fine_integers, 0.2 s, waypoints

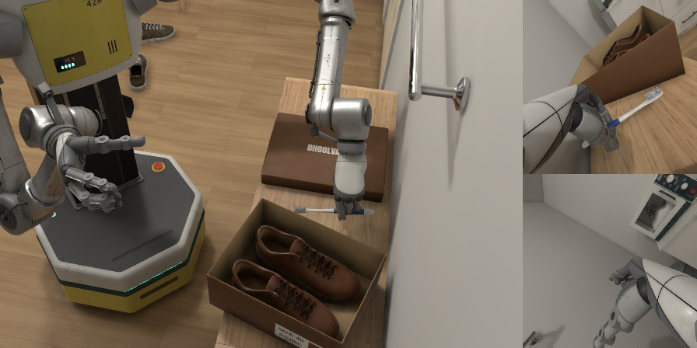R 617 -109 443, 68 71 17, 72 -70 3, 104, tips 9 -10 133, 25 112 135, 7 113 135, -11 113 131. L 679 353 58, 9 6 -99, -77 64 -3, 0, tips 18 -40 122, 19 -63 123, 7 -49 68, -11 -47 60. Camera 1245 -277 1126, -54 38 -75, 56 83 2
61664,-10948,44287,-15719,-6955,-18928,10370,876,-994,13308,2490,11222,13493,653,11266,13535,-1139,11306,13135,67944,35253,5828,-12891,27464,289,0,1794,-4002,12210,1873,-6296,12348,702,-4868,6755,-1123,-4698,5989

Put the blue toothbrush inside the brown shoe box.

61647,-10944,44282,-15715,-6950,-18929,10370,876,-993,13308,2491,11221,13493,654,11266,13535,-1140,11305,13136,67934,34685,10308,-14787,26524,397,0,1794,-4902,11810,2073,-5396,11848,704,-4918,6777,-1122,-4724,5995
